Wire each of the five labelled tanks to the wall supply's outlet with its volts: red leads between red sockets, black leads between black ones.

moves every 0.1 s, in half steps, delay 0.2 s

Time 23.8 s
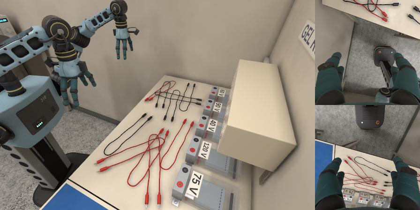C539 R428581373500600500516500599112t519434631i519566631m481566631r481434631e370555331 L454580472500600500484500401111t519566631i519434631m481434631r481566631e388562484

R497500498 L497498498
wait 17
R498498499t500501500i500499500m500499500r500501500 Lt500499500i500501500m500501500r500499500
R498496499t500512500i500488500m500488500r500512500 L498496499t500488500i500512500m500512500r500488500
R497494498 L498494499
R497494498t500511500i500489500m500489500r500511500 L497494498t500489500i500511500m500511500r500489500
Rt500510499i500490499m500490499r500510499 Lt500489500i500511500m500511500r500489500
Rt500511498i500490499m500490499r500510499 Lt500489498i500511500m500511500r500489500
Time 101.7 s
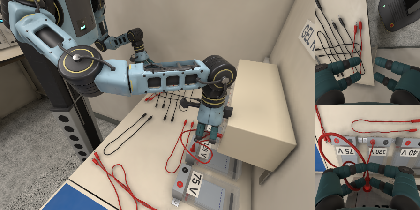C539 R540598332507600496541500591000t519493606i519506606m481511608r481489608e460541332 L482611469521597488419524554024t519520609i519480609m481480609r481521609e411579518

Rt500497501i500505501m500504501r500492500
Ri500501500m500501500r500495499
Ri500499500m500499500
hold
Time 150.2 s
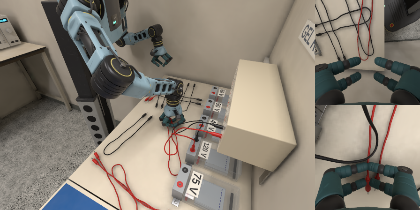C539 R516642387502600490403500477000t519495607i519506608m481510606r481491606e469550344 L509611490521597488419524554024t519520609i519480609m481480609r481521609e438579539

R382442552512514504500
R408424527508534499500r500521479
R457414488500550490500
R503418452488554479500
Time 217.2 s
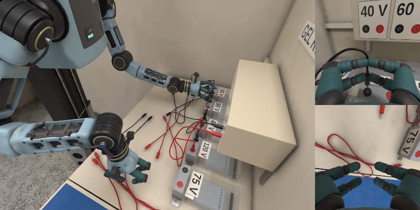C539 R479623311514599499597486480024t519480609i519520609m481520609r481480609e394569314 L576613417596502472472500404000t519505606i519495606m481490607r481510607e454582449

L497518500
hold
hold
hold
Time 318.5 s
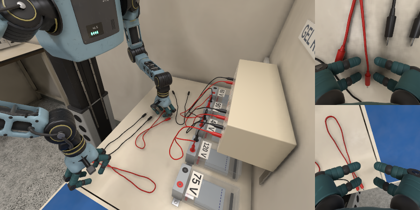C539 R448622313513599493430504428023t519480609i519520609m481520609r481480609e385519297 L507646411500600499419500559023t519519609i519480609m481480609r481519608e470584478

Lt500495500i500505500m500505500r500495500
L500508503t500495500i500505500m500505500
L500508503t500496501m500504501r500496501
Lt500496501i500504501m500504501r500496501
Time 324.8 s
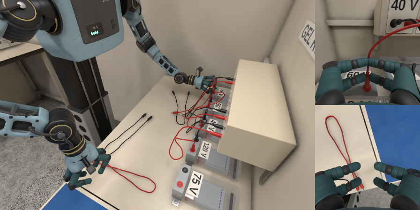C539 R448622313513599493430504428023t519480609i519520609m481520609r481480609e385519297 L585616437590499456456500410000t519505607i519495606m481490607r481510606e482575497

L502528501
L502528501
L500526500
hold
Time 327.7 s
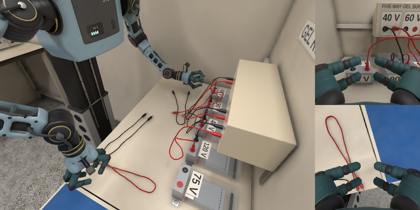C539 R448622313514599494431505428023t519480609i519520609m481520609r481480609e385519297 L568613445590500456456500410024t519520609i519480609m481480609r481520609e469570508

L484472508
hold
hold
hold
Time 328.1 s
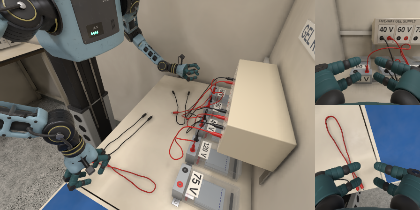C539 R448622313514599494430505428023t519480609i519520609m481520609r481480609e385519297 L560603449590500456456500410024t519520609i519480609m481480609r481520609e460564514

hold
hold
R497500500
R498500499
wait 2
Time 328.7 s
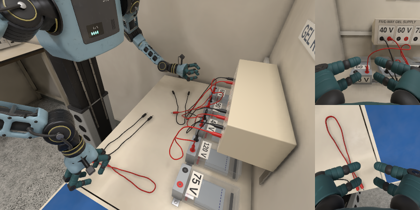C539 R448622313514599494430505428023t519480609i519520609m481520609r481480609e385519297 L560603449590499456456500410024t519520609i519480609m481480609r481520609e460564515

hold
B499497500
B496488500
R497500500 B493479500
B493478500
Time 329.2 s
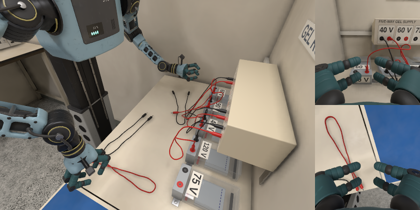C539 R448622312513599493430505428023t519480609i519520609m481520609r481480609e385519297 L560603448590499456456500410024t519520609i519480609m481480609r481520609e460564514

hold
hold
hold
hold
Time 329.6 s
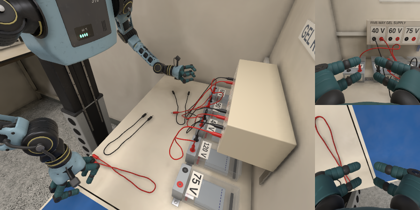C539 R441623305514599494430506428023t519480609i519520609m481520609r481480609e379519291 L553602441590499456456501410024t519520609i519480609m481480609r481520609e455564509

hold
hold
hold
hold
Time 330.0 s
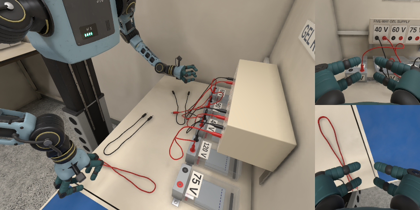C539 R443622308513599493431504428023t519480609i519520609m481520609r481480609e380519292 L556603444590499456456500410024t519520609i519480609m481480609r481520609e455564509

hold
hold
hold
hold
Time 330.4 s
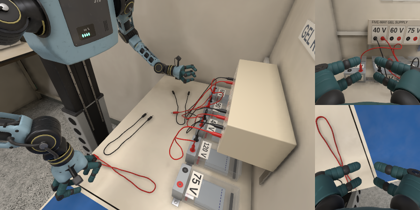C539 R442623307514599494430505428023t519480609i519520609m481520609r481480609e380519292 L554603443590499456456500410024t519520609i519480609m481480609r481520609e455564509

L497500500503502500500
L489502505515510503500
R499498502 L480506510531522505500
L471512516550534509500
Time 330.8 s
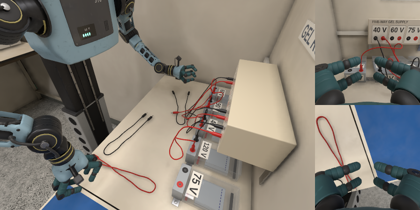C539 R442622307514599494430505428023t519480609i519520609m481520609r481480609e380519292 L555603443589500455455501411024t519520609i519480609m481480609r481520609e455563509

L464516518563544512500
R500498503 L461518519572548513500
L458520516575548516500
L456524520579544518500
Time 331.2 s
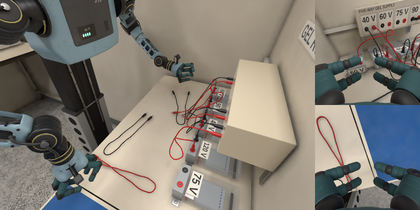C539 R443622307514599494430505428023t519480609i519520609m481520609r481480609e380519292 L550606446578520441438522425024t519520609i519480609m481480609r481520609e458553517

L451528523579540524500
L448532531580536526500
L446534537579532531500e484508495
L446538540580530534500e498524489
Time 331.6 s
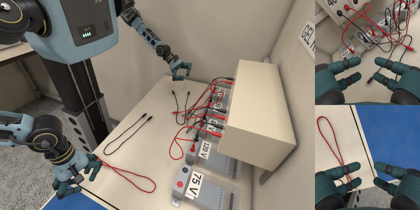C539 R443622307514599494430505428023t519480609i519520609m481520609r481480609e380519292 L543610448560552439420540455024t519520609i519480609m481480609r481520609e459542523

L448540541580530534500e516534485
L450544538577536534500e555518493
L458546534571544535500e598498498
L482552521559544541500e639496486
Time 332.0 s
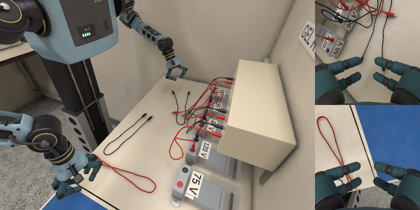C539 R443622307514599494430505428023t519480609i519520609m481520609r481480609e380519292 L531618456535588466407535494024t519520609i519480609m481480609r481520609e457545522

L512560511551538545500e634534457
L555562489537526537500e610578422
L593564461522514524500
L605558445507506510500
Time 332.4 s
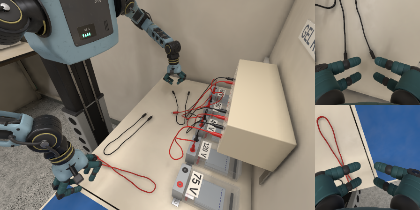C539 R443622307514599493430505428023t519480609i519520609m481520609r481480609e380519292 L529628460508600494404509526024t519520609i519480609m481480609r481520609e475547520

L596548444
L563532462
L531516481
hold
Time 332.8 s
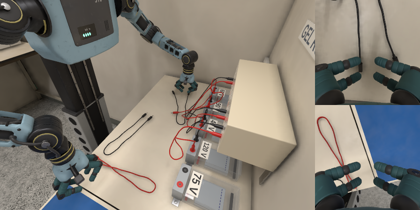C539 R443622307514599494430505428023t519480609i519520609m481520609r481480609e380519292 L545638452499600500405499530024t519520609i519480609m481480609r481520609e489562502

L500500500
hold
L500500500500500500500
hold
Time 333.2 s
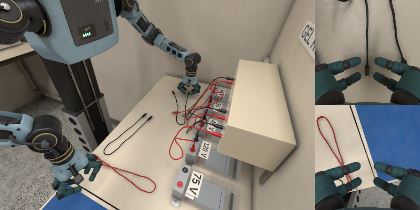C539 R443622307514599494430505428023t519480609i519520609m481520609r481480609e380519292 L548639451500600500405500530024t519520609i519480609m481480609r481520609e491564498

hold
hold
hold
L498508503
L498518503
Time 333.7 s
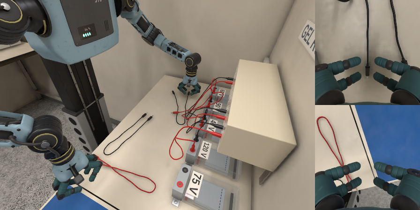C539 R443622307514599494430505428023t519480609i519520609m481520609r481480609e380519292 L548639450500600500405500530024t519520609i519480609m481480609r481520609e491565498

L498530503
R500500500 L499534502
L499530502
L499524502
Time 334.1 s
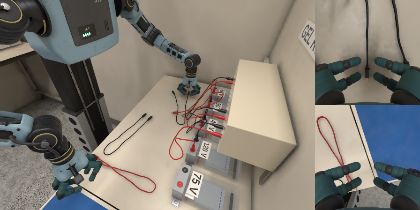C539 R443622307514599494430505428023t519480609i519520609m481520609r481480609e380519292 L548641451500600500405500530024t519520609i519480609m481480609r481520609e491565497

L499514502
hold
Li500499500
hold
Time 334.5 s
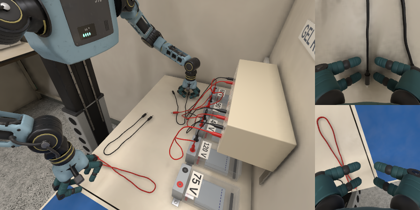C539 R443622307514599494430505428023t519480609i519520609m481520609r481480609e380519292 L548646451500600500405500530023t519520609i519481609m481480609r481520609e491567495

hold
L497506500t500495500i500504500m500505500r500495500
L497508500
hold
L499508502t500496501i500504501m500504501r500496501
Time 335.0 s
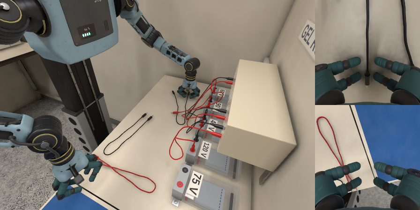C539 R443622307514599494430505428023t519480609i519520609m481520609r481480609e380519292 L548646451500600500405500530023t519520609i519480609m481480609r481520609e491567495

Lt500496501i500504501m500504501r500496501
R499498502499500502500 Lt500496501i500504501m500504501r500496501
Lt500496501i500504501m500504501r500496501
R500498503 Lt500496501i500504501m500499501r500501501
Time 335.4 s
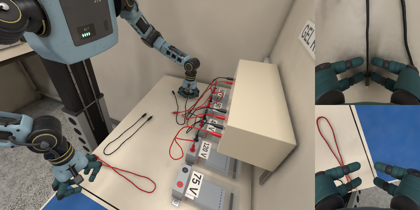C539 R443622307514599494430505428023t519480609i519520609m481520609r481480609e380519292 L548646451500600500405500530011t519513608i519486608m481486608r481513608e491567495

Lt500496501i500504501
Lt500496501i500504501
Lt500496501i500504501
Lt500495501i500504501
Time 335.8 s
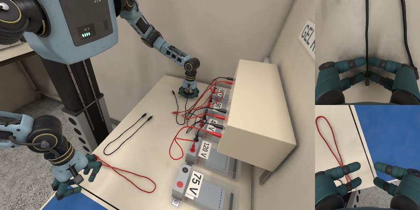C539 R442622307513599493430504428023t519480609i519520609m481520609r481480609e380519292 L548646451500600500405500530002t519508609i519490608m481488608r481512608e491567495

L498508503500500500500t500499500i500501500m500501500r500499500
Lt500494495i500511492m500511493r500489493
Lt500488487i500520481m500520482r500480482
Lt500484483i500524473m500524475r500476475
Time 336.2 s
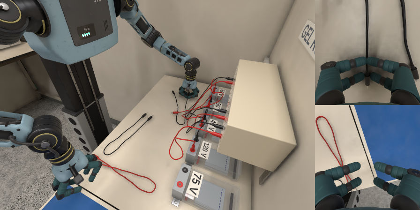C539 R442622307513599493430504428023t519480609i519520609m481520609r481480609e380519292 L548646451500600500405500530000t519505610i519491609m481487609r481513609e491567495

Li500523475m500522477r500478477
Lt500485485i500522476
hold
hold
hold
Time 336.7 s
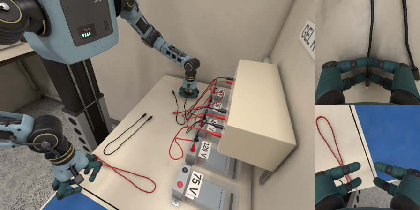C539 R443622307513599493430504428023t519480609i519520609m481520609r481480609e380519292 L548647451500600500405500530000t519505607i519494607m481490607r481510607e491567495

L496480505499508492500
L497452508496518482500
L500424510489530467500
L505414511478538456500
L512412507467540446500
L523414499460536443500
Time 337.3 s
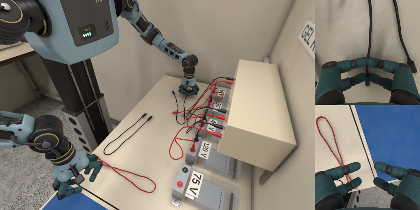C539 R443622307513599493430504428023t519480609i519520609m481520609r481480609e380519292 L548640451509600498408509538000t519505607i519494607m481490607r481510607e488563502

L531420485450524443500
L537426473442512447500
L541432468434494454500
L545438469430480464500
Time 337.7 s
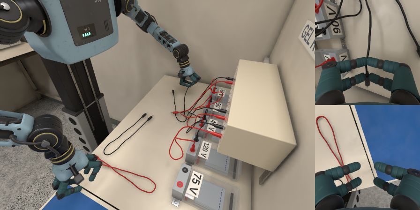C539 R443622307513599493430504428023t519480609i519520609m481520609r481480609e380519292 L552626451537589473426546549000t519505607i519494607m481490607r481510607e482549516

L546444474429468475500
L547450477426460486500
L547456483424458492500
L548460488424458496500
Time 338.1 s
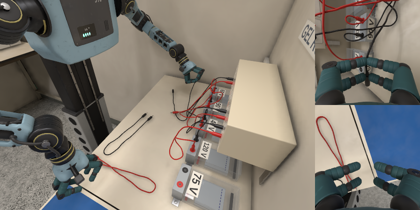C539 R443622307513599493430504428023t519480609i519520609m481520609r481480609e380519292 L560615445558562447437575520000t519505607i519494607m481490607r481510607e474550518

L548464496421460499500
L549468501420464504500
L548474508418468507500
L552482513418470510500
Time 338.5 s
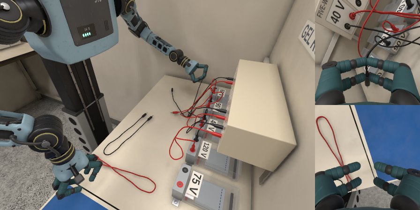C539 R443622307513599493430504428023t519480609i519520609m481520609r481480609e380519292 L568608442572538442440577477000t519505607i519494607m481490607r481510607e470558514

L555490520419474515500
L556500521421476519500
L558512523425478522500
L555524523432478522500
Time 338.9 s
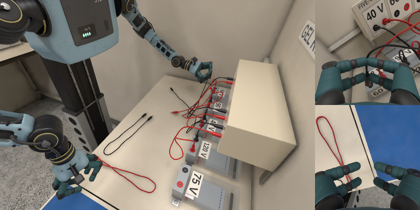C539 R443622307513599493430504428023t519480609i519520609m481520609r481480609e380519292 L578603444583511445447547430000t519505607i519494607m481490607r481510607e478558511

L549538521449482519500
L535544516468488514500
L520534510484494508500
L508518506495496504500
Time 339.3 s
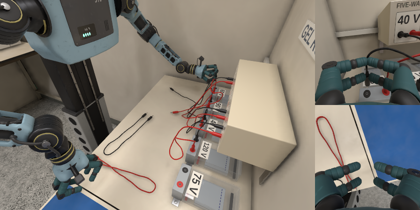C539 R443622307513599493430504428023t519480609i519520609m481520609r481480609e380519292 L588606448588500453453508412000t519505607i519494607m481490607r481510607e485562505

L500506503
hold
hold
hold
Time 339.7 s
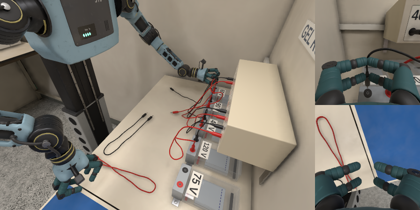C539 R443622307513599493430504428023t519480609i519520609m481520609r481480609e380519292 L591611449590500456456500410000t519505607i519494607m481490607r481510607e487565501

L498506499
L498516499
L498524499
L498526499
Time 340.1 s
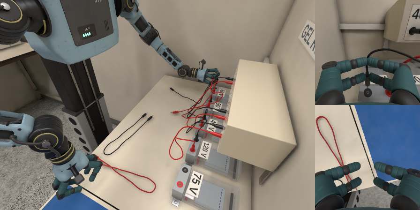C539 R443622307513599493430504428023t519480609i519520609m481520609r481480609e380519292 L591611449590500456456500410000t519505607i519494607m481490607r481510607e487565501

L498522499
L499516502
L499510502
hold
